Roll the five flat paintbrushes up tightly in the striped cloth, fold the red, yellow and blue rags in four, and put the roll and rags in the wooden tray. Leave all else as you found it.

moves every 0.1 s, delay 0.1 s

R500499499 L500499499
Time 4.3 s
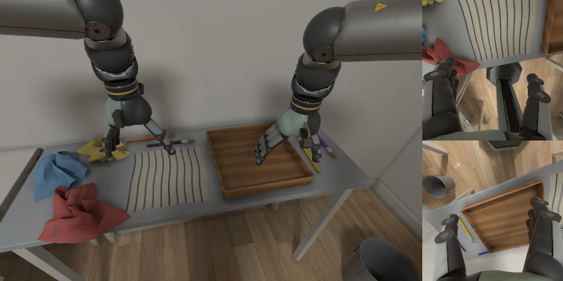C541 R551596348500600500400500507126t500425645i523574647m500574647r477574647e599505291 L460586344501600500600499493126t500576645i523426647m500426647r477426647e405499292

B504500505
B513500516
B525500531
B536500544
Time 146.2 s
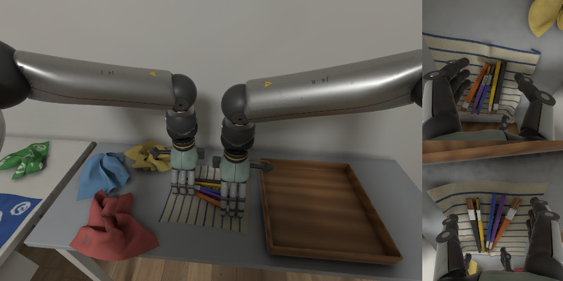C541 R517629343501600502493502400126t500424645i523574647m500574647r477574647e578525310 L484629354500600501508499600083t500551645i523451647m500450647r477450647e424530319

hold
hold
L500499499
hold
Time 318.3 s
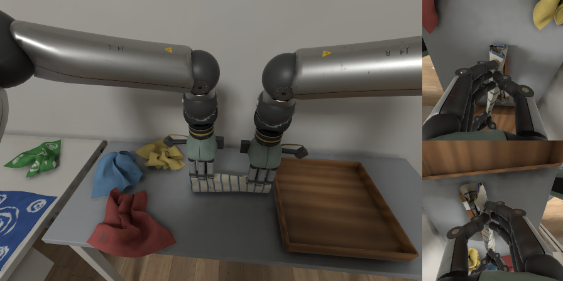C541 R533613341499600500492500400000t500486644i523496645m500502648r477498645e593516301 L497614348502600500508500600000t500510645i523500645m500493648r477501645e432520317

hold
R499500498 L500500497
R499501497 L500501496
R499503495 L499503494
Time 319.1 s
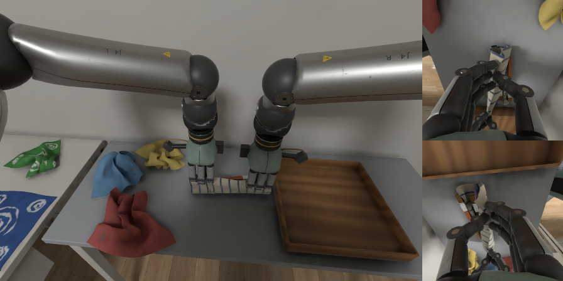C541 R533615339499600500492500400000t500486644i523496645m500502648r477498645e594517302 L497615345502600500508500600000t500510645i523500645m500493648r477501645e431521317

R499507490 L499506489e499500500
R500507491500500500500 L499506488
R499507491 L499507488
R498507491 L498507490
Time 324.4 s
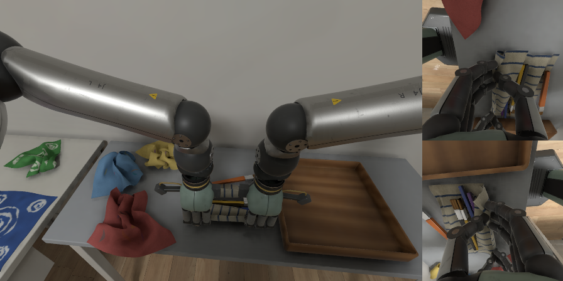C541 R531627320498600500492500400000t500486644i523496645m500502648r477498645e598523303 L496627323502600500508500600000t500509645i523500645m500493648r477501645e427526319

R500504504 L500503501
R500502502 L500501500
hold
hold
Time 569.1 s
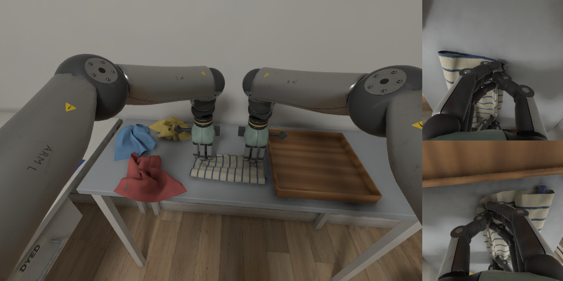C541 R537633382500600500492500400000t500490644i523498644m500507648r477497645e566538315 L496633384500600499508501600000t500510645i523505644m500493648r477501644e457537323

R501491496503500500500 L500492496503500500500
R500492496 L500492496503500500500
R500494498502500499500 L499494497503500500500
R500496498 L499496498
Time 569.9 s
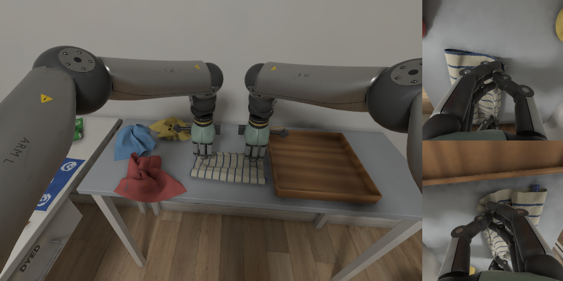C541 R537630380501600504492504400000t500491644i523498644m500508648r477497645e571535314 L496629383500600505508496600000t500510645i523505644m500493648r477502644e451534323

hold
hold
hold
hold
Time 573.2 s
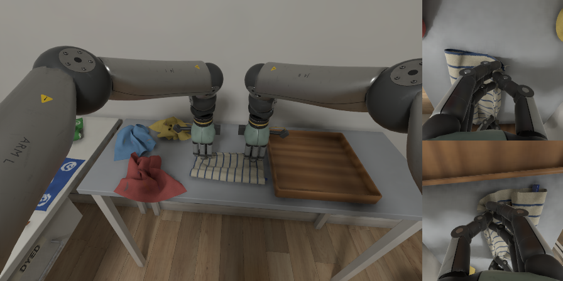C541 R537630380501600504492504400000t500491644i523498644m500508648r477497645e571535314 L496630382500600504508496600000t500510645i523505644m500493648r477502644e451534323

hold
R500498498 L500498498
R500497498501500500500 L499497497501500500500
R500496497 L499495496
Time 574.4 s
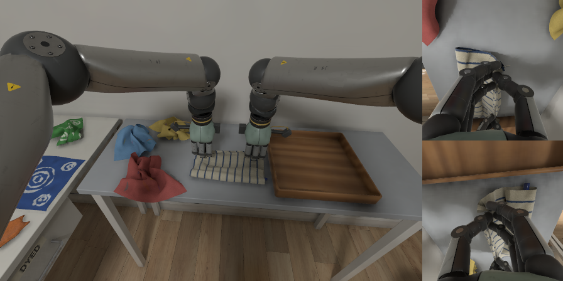C541 R537625377501600510492510401000t500491644i523498644m500508648r477496645e578530311 L496623379501599510508490599000t500510645i523505644m500493648r477502644e444529321

R499494492502500500500 L499494492502500499500
R499495492502500500500 L500495491502500499500
R499496492502500500500 L499495491502500499500
R500495492502500501500 L499495490502500499500
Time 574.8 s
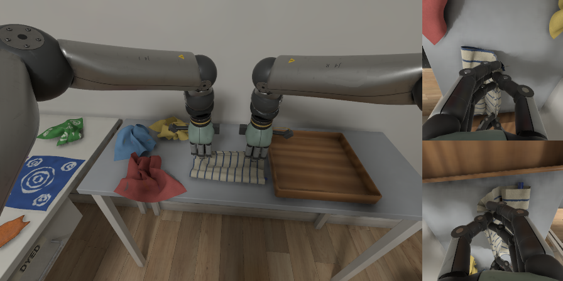C541 R536623374500599513492513401000t500491644i523498644m500508648r477496645e582528310 L496621376502599513507486599000t500509645i523505644m500493648r477502644e440527321

R500495491503500501500 L499495490502500500500
R500496491 L499496490502500500500
R500496491502500500500 L499496491502500499500
R499496491502500500500 L499496491502500499500
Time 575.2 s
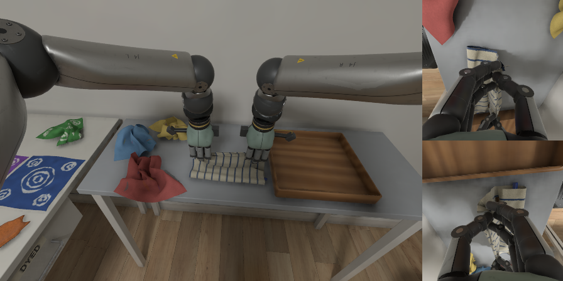C541 R536621371499599517492516402000t500491644i523498644m500508648r477496645e586527308 L495620372503599517508483598000t500509645i523505644m500493648r477502644e436525320

R499496490503500500500 L498497491502500499500
R499496490503500500500 L499497491502500499500
R499496490502500500500 L499497491502500500500
R499496490502500500500 L499497491502500500500
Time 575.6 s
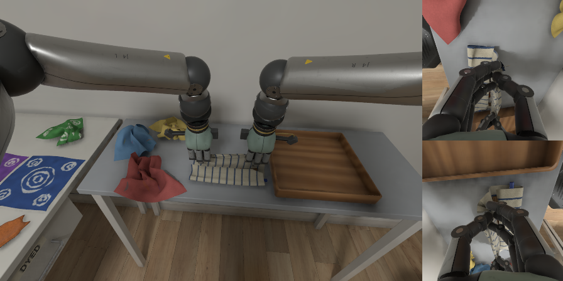C541 R536620368499598520492520402000t500491644i523498644m500508648r477496645e590525307 L495618369504598520507480598000t500509645i523505644m500493648r477502644e432524319

R499497490502500500500 L499498491502500499500
R499497491502500500500 L499498491503500499500
R499496491502500501500 L499498492
R500496490503500501500 L499497492502499499500
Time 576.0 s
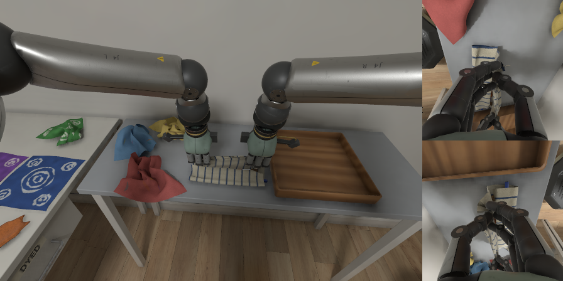C541 R535619364499597523492523403000t500492644i523498644m500508648r477495645e593524305 L495618366505597523507476597000t500509645i523505644m500493648r477502644e429523318

R500497490503500500500 L499497491502499499500
R499497492 L499498492502500500500
R499496493501500500500 L499498493502500500500
R500497494 L499498495
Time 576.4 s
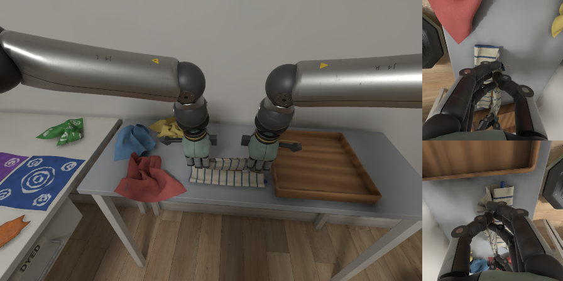C541 R535618361499596526491526404000t500492644i523498644m500508648r477495645e596523304 L494617363505596526506473596000t500509645i523505644m500493648r477502644e427523317

R500498496501500500500 L499499496501500500500e500498499
L500499498e501498499
L500499499e501500500
Le501501501
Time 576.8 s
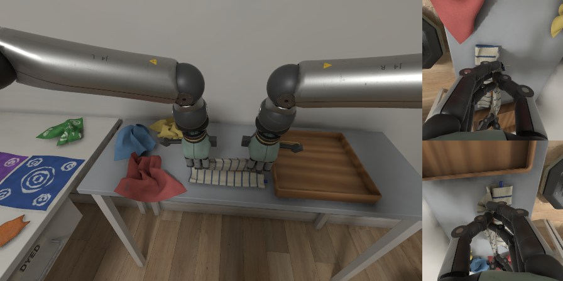C541 R535617360499596528491527404000t500492644i523498644m500508648r477495645e596523303 L494616362506596527506472596000t500509645i523505644m500493648r477502644e426521317

hold
hold
hold
R500500498501500500500 L500500498501500500500
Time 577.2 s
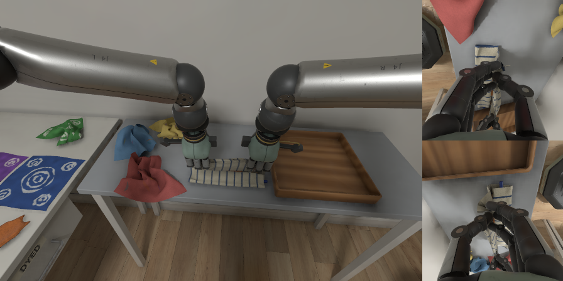C541 R535617360499596527491527404000t500492644i523498644m500508648r477495645e596523303 L494617362506596527506472596000t500509645i523505644m500493648r477502644e426521317

R500501496502500500500 L499501497
R500501495503501500500 L499501495503500499500
R499502493505501500500 L499502493504500499500
R499503492506500500500 L499503491505500499500
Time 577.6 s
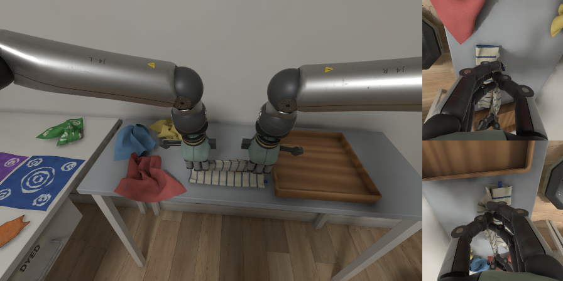C541 R535618358499595531491531405000t500492644i523498644m500508648r477495645e597523303 L494617361506595530506469595000t500509645i523505644m500493648r477502644e425522316

R500504491506500500500 L499504491506500499500
R500505491506500500500 L499505491506500498500
R499505491506500500500e501500499 L499505491506500498500
R499505492506500500500 L498505491505500499500
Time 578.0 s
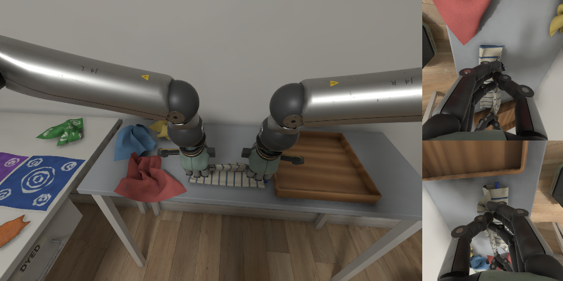C541 R535620355499592539491539408000t500492644i523498644m500508648r477495645e599524302 L494619357508592538505461592000t500509645i523505644m500493648r477502644e423522316

R499505493505501500500 L498505491505499499500
R500506493505501501500 L499505492505499499500
R500506492505500501500 L499506492505500499500
R500506492505500500500 L499506492505500499500
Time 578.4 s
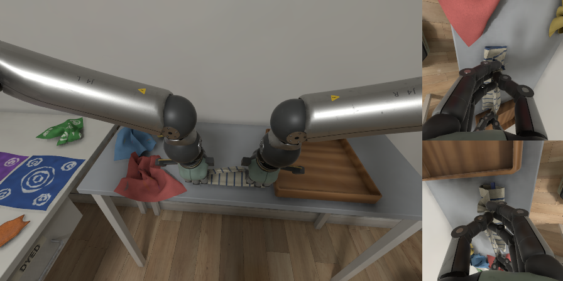C541 R535622353498589546490546412000t500492644i523498644m500508648r477495645e600524302 L494621355509589545504454589000t500509645i523505644m500493648r477502644e422523316

R499506492505500500500 L499506492504500499500
R499505492504500500500 L499505493504500499500
R499504492504500500500 L499504493504500499500
R499504491504501500500 L499504493504500499500e506502502
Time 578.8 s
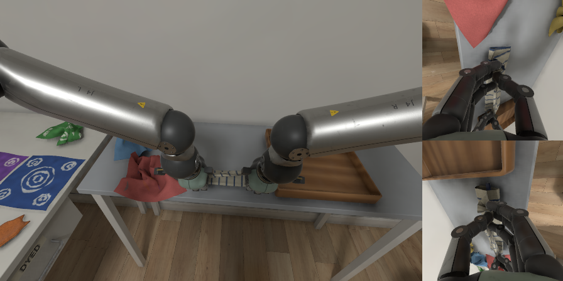C541 R535625350498585552490552415000t500492644i523498644m500508648r477495645e600526303 L493624352510585551503449586000t500509645i523505644m500493648r477502644e423525317

R499505491504501500500 L500505493505499500500
R499505491504500499500 L500505493505500500500
R500505492504500499500 L499505493504500500500
R499505492504500500500 L499505494503500499500
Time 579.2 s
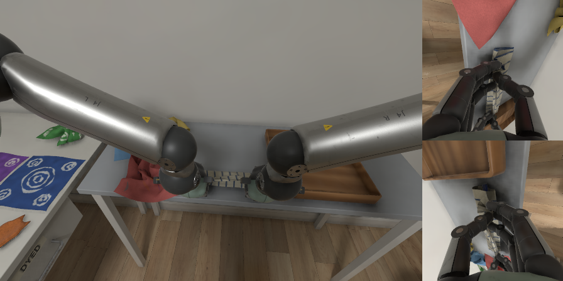C541 R534628346499582557489557418000t500492644i523498644m500508648r477495645e597527304 L493627349510582557503443582000t500509645i523505644m500493648r477502644e425526318

R499505492504500500500 L499505494503499499500
R499505493 L499505495503499500500
R500505494502501499500 L500504495502500500500
R500503496 L500503496502500500500
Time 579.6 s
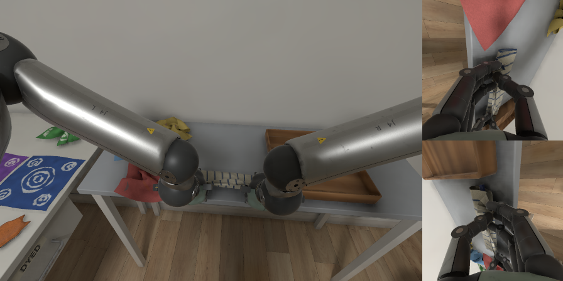C541 R534630344499579561489560421000t500492644i523498644m500508648r477495645e595529306 L493629347510579560502440580000t500509645i523505644m500493648r477502644e428528320

R499501497501500500500 L499501498
R500500498
L500499499
hold
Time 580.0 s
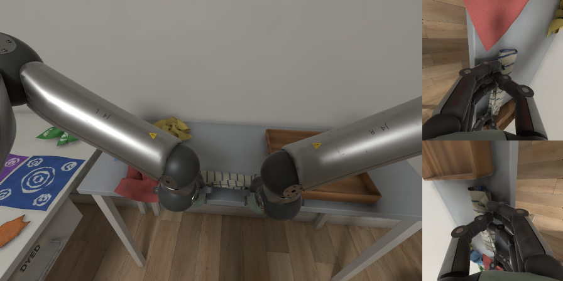C541 R534631343500579562489562422000t500492644i523498644m500508648r477495645e593530307 L493630347511578561502438579000t500509645i523505644m500493648r477502644e429529320

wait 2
R500500500t500507496i500504501m500493496r500502500 L500500500t500491495i500496501m500508497r500497501
R501500501t500490501i500520504m500509500r500520504 L499500501t500509500i500480504m500490500r500480504
Rt500471501i500538503m500522499r500540503 L499499501t500528501i500459504m500471500r500465504
R500499500t500467502i500539501m500528500r500542501 Lt500532501i500458502m500465499r500463502
R499498499t500472500 Lt500528500i500470499
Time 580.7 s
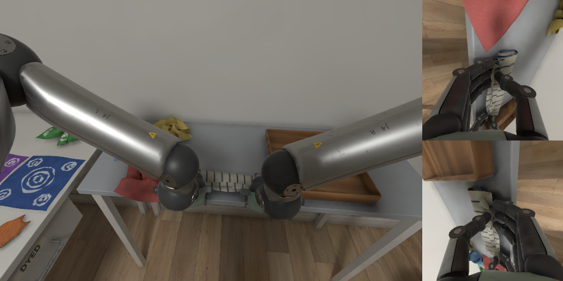C541 R534631344500579562489562422015t500484645i523515647m500516648r477513648e594530307 L493630347510579561502438579015t500517645i523487648m500484648r477485648e429529320

Ri500521500m500518499r500516498 L500500497m500482499r500484499
R500502496i500519500m500516499r500513499 L499502496i500482499m500485499r500488499
R500503496i500519500m500516499r500512500 L499503496i500483499m500485499r500489498
R500503495i500520500m500516499r500511500 L499503495i500482499m500486499r500489498
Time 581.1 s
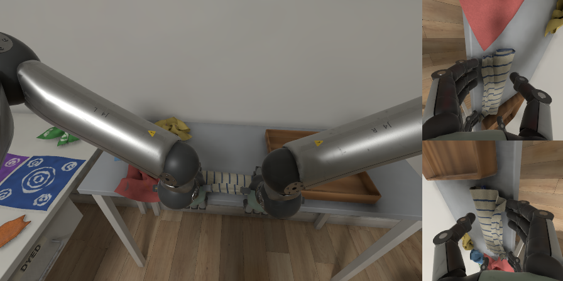C541 R534630344500578562489562422060t500457645i523533646m500535646r477538646e594529307 L493629348511578562502438578061t500543645i523466646m500464646r477463647e429528320

R500503494i500520500m500515500r500511500 L499503494i500483500m500486500r500490499
R500502493499499500500i500520500m500515500r500506500 L499502493498500500500i500483500m500486500r500497500
R500500494498499500500i500522500m500501500r500498500 L499499493497500500500m500501501r500503501
R500496496496500501500i500502500m500494500r500495500 L500494495496500500500i500502501m500507501
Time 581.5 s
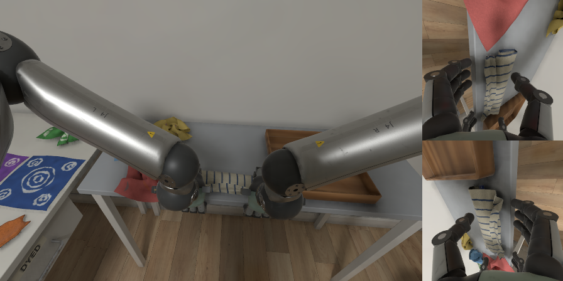C541 R534630342499579561490561421077t500456645i523547646m500550646r477548646e594529307 L493629346510579560502439579077t500544645i523451646m500450646r477453645e429528320

R500493496494500501500i500491501m500492501 L500493496494500501500i500508501
R500491498492500501500i500489501 L500492498492501501500i500509501
R499490500489499501500 L501490500490501501500
R499489502487499500500i500496500e508490492 L500489503488501502500
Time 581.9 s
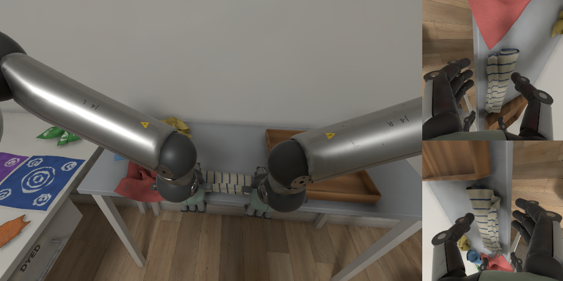C541 R534628341499584554489554416070t500456645i523547647m500544647r477544646e598527304 L492627345510584553503446584070t500544645i523454646m500456647r477456646e425526318

R500487505486499499500 L501487505486501503500
R500486507486499499500 L501486507486500503500e499491496
R501485509486500500500 L502485510486500503500
R501487511486500500500 L502487512487501503500
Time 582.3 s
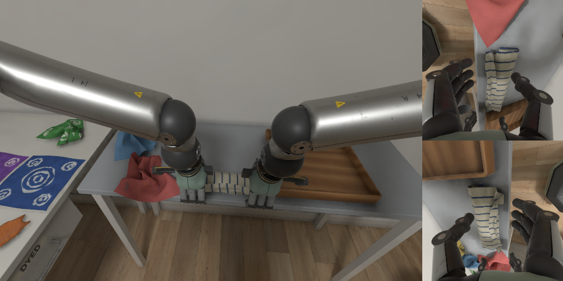C541 R534623343499593536491536407070t500456645i523543647m500543647r477544646e600523302 L493622347507593536505464593070t500544645i523457647m500456647r477457646e422522316

R501488514486500499500 L502488514487501503500
R501490515487500499500 L501490515488500503500
R501492515489500500500 L502492516489500503500
R501496515490500500500 L502496516490500503500
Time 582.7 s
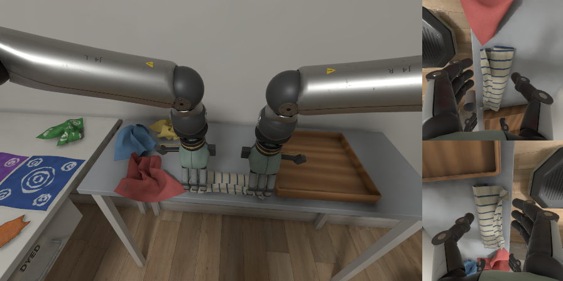C541 R534618348500599516492516402070t500456645i523543647m500543647r477544646e596521302 L493617352504599516508483598070t500544645i523457647m500456647r477457646e426520316

R501499514491500500500 L502499514491500502500
R500500511493500500500 L501500511493500502500
R500501506495500499500 L501500506495500501500
R500500502 L500500502
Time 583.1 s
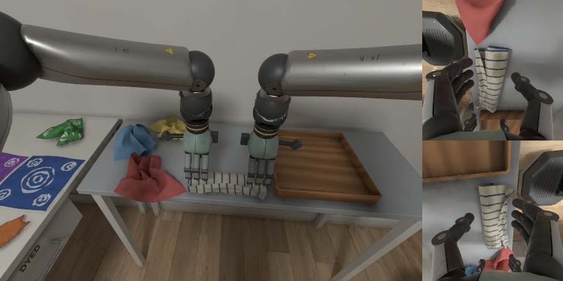C541 R535617354499600503492503400070t500456645i523543647m500543647r477544646e590522305 L494616358501600502508498600070t500544645i523457647m500456647r477457646e434522318

R500499500500500500500
hold
hold
R500501500t500502500i500498500m500498500r500498501 L501500500t500499500i500502500m500502500r500502500
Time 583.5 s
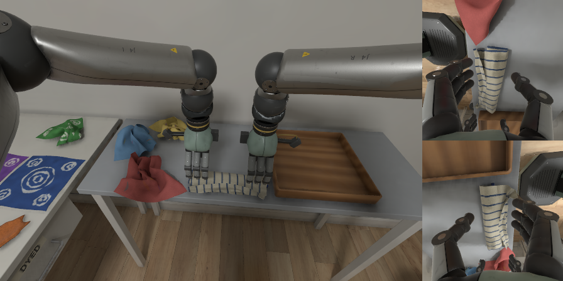C541 R535617355500600500492500400070t500456645i523543647m500543647r477544646e588523306 L494616359500600500508500600070t500544645i523457647m500456647r477457646e435522318

R501502501t500505500i500495500m500495500r500495501 L502502502t500496500i500505500m500505500r500505500
R502504502500501500500r500495500 L504504503500501500500i500505500r500505500
R502505504500502500500t500504500i500496500m500496500r500495500 L507506505500502501500t500496500i500505500m500505500r500505500
R502507505500503500500t500503500i500498500r500498500 L509508506500503501500t500498500i500501500m500501500r500501500
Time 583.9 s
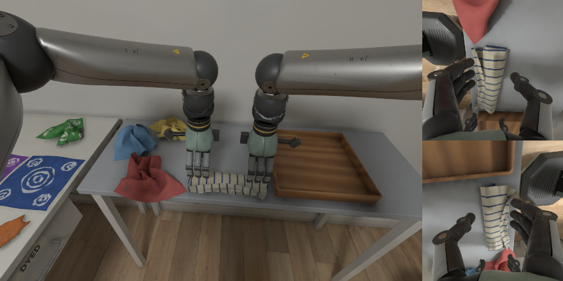C541 R535618356500600500491500400063t500459645i523540647m500539647r477540647e588523307 L495617360500600500509500600064t500542645i523460647m500460647r477460646e437523319

R503509506500503500500t500501500r500499500 L509509507501503500500t500494499i500503500m500503500r500503500
R502510507t500503500i500498500m500498500r500498500 L509510508t500500499i500501500m500501500r500501500
R501510506500501499500t500501500i500499500m500499500r500499500 L507511508500501500500t500495499i500503500m500503499r500503500
R501510505 L506511506t500501500i500501500m500501500r500501500
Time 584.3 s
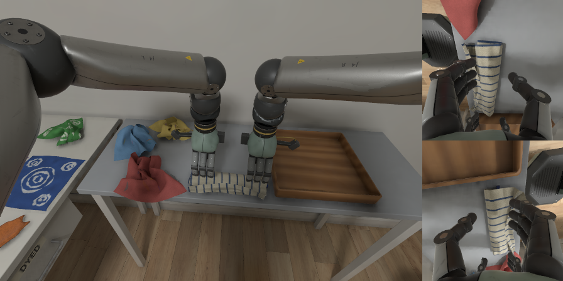C541 R536622359500600500488500401059t500461645i523538647m500537647r477538647e587526308 L499622364500600500512500599058t500538645i523463647m500463647r477463646e442526320

R501510504 L504509505i500499500r500500501
R500506503 L502506503i500499500m500499500r500499500
R499503501 L501503502t500501500
L501501500
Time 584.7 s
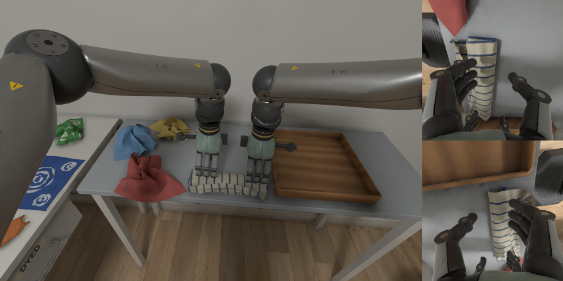C541 R536627361501600500487500401058t500462645i523537647m500537647r477537647e585529309 L501626366499600500513500599057t500539645i523463647m500463647r477463647e446529321

R500500499 L500500499
hold
hold
R499502497500500501500t500498500i500501500m500502500r500501500 L499502497t500502500i500498500m500498500r500498500
R498504496500501501500t500495500i500505500m500505500r500505500 L499504496501500499500t500505500i500494500m500495500r500495500
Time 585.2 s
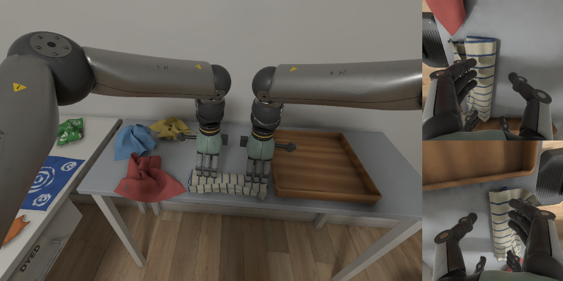C541 R536627362501600500487500401058t500462645i523537647m500537647r477537647e585529310 L501626367499600500513500599058t500539645i523463647m500463646r477463647e447529322

R499505496t500491500i500508500m500508500r500508500 L500506496t500509500i500491500m500491500r500491500
R499505497500500500500t500489500i500511500m500511500r500511500 L499506497t500511500i500489500m500489500r500489500
R499505497t500488500i500511500m500512500r500512500 L499506497t500512500i500489500m500489500r500489500
R500504497t500488500i500512500m500512500r500512500 L499504496t500512500i500489500m500489500r500489500
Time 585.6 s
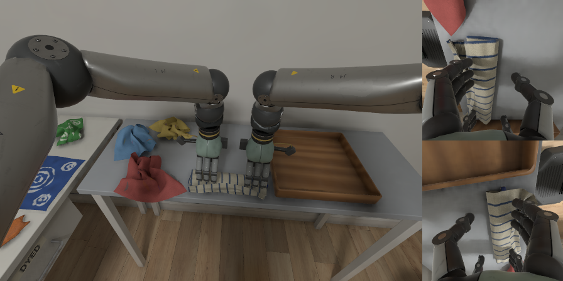C541 R536629361500600500487500401072t500455645i523544647m500544647r477544647e586531310 L501629365500600501513499599073t500546645i523455647m500455647r477455647e445530322

R500503496i500508500 L500503495
R500502496 L500502495t500505500
R499502496 L499502495
R499501497 L499502496
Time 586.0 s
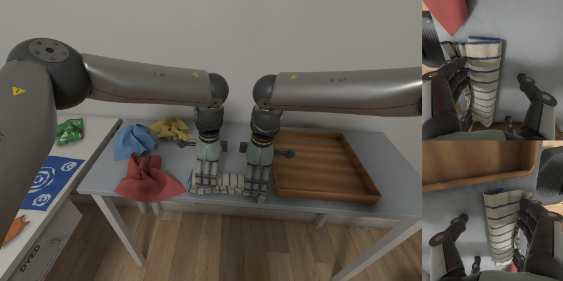C541 R536631359500600500487500401094t500444645i523555647m500556647r477556647e586532310 L501631364500600501513499599094t500557645i523445647m500445647r477445647e444531322

R499501497 L500501495
R500501496 L500500495
R500501496 L499500495
R500500496 L499501496
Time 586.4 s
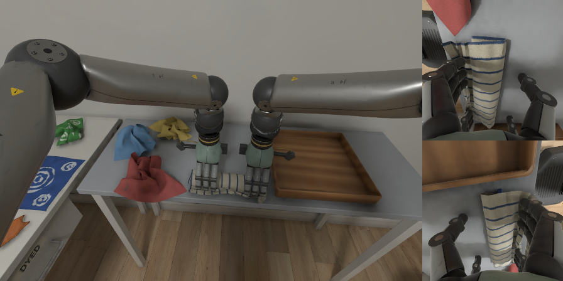C541 R536632358500600500487500401095t500443645i523556647m500556647r477556647e587532310 L501632362500600501513499599095t500557645i523444647m500444647r477444647e444532322

R500499496 L499500495
R500499496 L499499495
R500499496 L500498495
R499498495e498497500 L500498494e502497499
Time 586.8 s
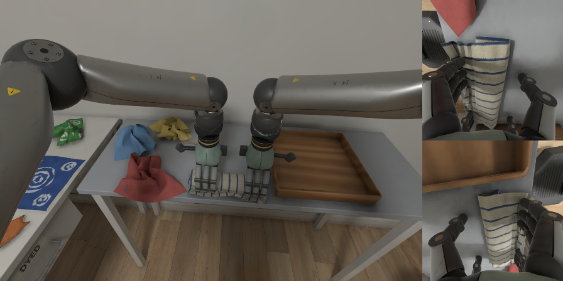C541 R536632357500600500487500401096t500443645i523556647m500556647r477556647e588532310 L501632361500600501513499599095t500557645i523444647m500444647r477444647e443532322

R499497496 L499498495
R500497497 L499498496
R500498498
hold
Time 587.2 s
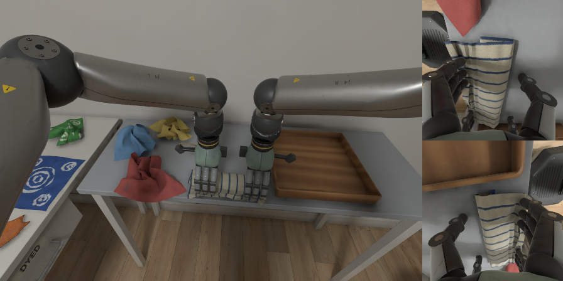C541 R536632356500600500487500401096t500443645i523556647m500556647r477556647e588531309 L500632359500600501513499599095t500557645i523444647m500444647r477444647e442530322

L500499499
hold
Rt500503500i500499500r500499500 Lt500495500i500501500m500502500r500501500
Rt500506500i500496500m500496500r500496500 L500498499t500492500i500505500m500505500r500505500
R500498499t500509500i500492500m500493500r500492500 L500498499499500500500t500489500i500508500m500508500r500508500
R500497500t500510500i500490500m500490500r500490500 L500497500t500490500i500510500m500510500r500511500
